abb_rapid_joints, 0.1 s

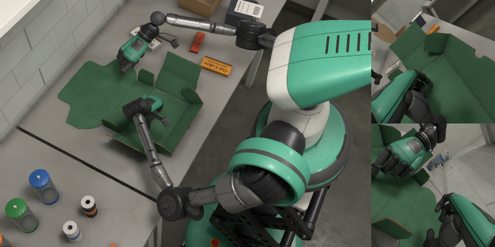R joints 63 26 -52 56 100 -61 -83, 638 -92 86, 29 22 -93, 4 97 24, 25, tips 16 19 106, 16 74 108, 6 44 74, -10 40 66, -22 39 60. L joints 42 21 -45 87 67 -75 -50, 470 4 17, 2 0 -100, -1 100 0, 48, tips 14 -3 125, 14 -88 125, 6 -43 73, -10 -41 64, -22 -40 59. Torso joints 283. Base. Camera 70 706 1321, 19 -48 -85, -89 -46 6
T_ROB_R: MoveAbsJ [63.1,25.7,-51.5,55.7,99.9,-61.0,-83.3], vmax, fine, tool0;
T_ROB_R: g_MoveTo 24.9;
T_ROB_R: Set_thumb [16.4,19.0,106.0];
T_ROB_R: Set_index [16.4,74.3,107.5];
T_ROB_R: Set_middle [6.1,43.6,74.4];
T_ROB_R: Set_ring [-9.6,40.5,66.1];
T_ROB_R: Set_little [-21.6,39.0,60.2];
T_ROB_L: MoveAbsJ [42.4,21.0,-45.4,86.6,67.3,-75.2,-50.2], vmax, fine, tool0;
T_ROB_L: g_MoveTo 48.3;
T_ROB_L: Set_thumb [14.3,-2.6,124.6];
T_ROB_L: Set_index [14.2,-88.4,124.9];
T_ROB_L: Set_middle [6.1,-43.4,72.8];
T_ROB_L: Set_ring [-9.6,-40.5,64.5];
T_ROB_L: Set_little [-21.7,-39.7,58.5];
Set_torso [282.9];
Set_base [0.0,0.0,0.0];

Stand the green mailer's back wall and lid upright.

T_ROB_R: MoveAbsJ [61.8,23.2,-51.2,50.4,100.5,-60.1,-88.1], vmax, fine, tool0;
T_ROB_R: Set_index [16.2,74.3,107.5];
T_ROB_R: Set_middle [6.1,43.4,74.9];
T_ROB_R: Set_ring [-9.7,40.7,66.2];
T_ROB_R: Set_little [-21.3,38.3,59.7];
T_ROB_L: MoveAbsJ [42.5,20.5,-46.6,85.0,65.9,-75.3,-50.1], vmax, fine, tool0;
T_ROB_L: g_MoveTo 49.7;
T_ROB_L: Set_thumb [14.6,-2.7,124.7];
T_ROB_L: Set_index [14.9,-90.8,125.7];
T_ROB_L: Set_middle [6.2,-43.4,72.9];
T_ROB_L: Set_ring [-9.6,-40.6,64.1];
T_ROB_L: Set_little [-21.5,-39.7,58.6];
Set_base [0.0,0.1,0.0];
